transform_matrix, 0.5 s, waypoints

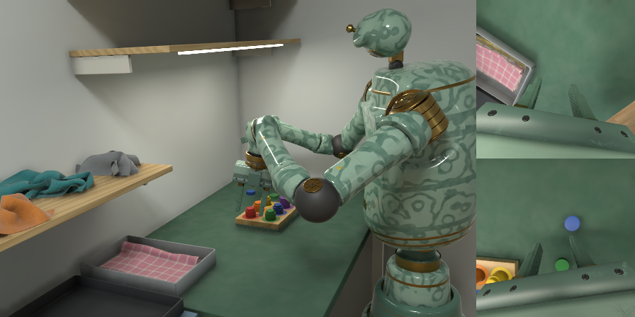R 504 -372 72, 29 -1 -96, -8 -100 -1, 51. L 470 164 151, 21 0 -98, -98 0 -21, 51. Base. Camera 331 1336 579, 13 -96 -24, -99 -12 -5
right matrix: 0.955 -0.076 0.286 0.504 -0.075 -0.997 -0.014 -0.372 0.286 -0.008 -0.958 0.072; gripper: 0.051
left matrix: -0.001 -0.978 0.207 0.470 -1.000 0.001 0.001 0.164 -0.001 -0.207 -0.978 0.151; gripper: 0.051
base: 0.000 0.000 0.000

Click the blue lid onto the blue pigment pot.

right matrix: 0.951 -0.149 0.269 0.520 -0.145 -0.989 -0.036 -0.416 0.272 -0.005 -0.962 0.061
left matrix: -0.003 -0.979 0.204 0.470 -1.000 0.004 0.003 0.164 -0.003 -0.204 -0.979 0.151
base: 0.000 -0.001 0.001
